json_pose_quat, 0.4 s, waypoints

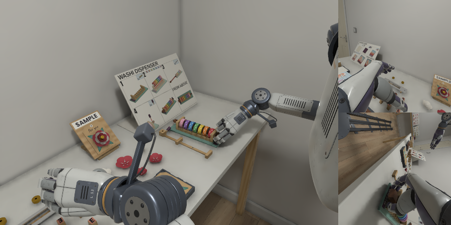R 375 -385 33, 63 -10 -77, 18 98 2, 39, tips 15 20 124, 24 74 126, 6 74 125, -10 40 63, -22 39 57. L 540 170 254, 61 -50 -61, -77 -57 -30, 96, tips 15 12 123, 21 -106 124, 4 -106 125, -13 -107 122, -28 -104 102. Base. Camera 221 396 597, 39 -78 -50, -90 -43 -3
{"right": {"position": [0.375, -0.385, 0.033], "rotation": [0.336, 0.088, 0.938, -0.020], "gripper": 0.039, "thumb": [0.015, 0.020, 0.124], "index": [0.024, 0.074, 0.126], "middle": [0.006, 0.074, 0.125], "ring": [-0.010, 0.040, 0.063], "little": [-0.022, 0.039, 0.057]}, "left": {"position": [0.540, 0.170, 0.254], "rotation": [0.064, 0.770, -0.462, 0.436], "gripper": 0.096, "thumb": [0.015, 0.012, 0.123], "index": [0.021, -0.106, 0.124], "middle": [0.004, -0.106, 0.125], "ring": [-0.013, -0.107, 0.122], "little": [-0.028, -0.104, 0.102]}, "base": [0.000, 0.000, 0.000]}

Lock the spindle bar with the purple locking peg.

{"right": {"position": [0.375, -0.385, 0.070], "gripper": 0.038, "index": [0.024, 0.073, 0.126], "ring": [-0.010, 0.040, 0.066], "little": [-0.022, 0.040, 0.059]}, "left": {"position": [0.539, 0.170, 0.254]}}
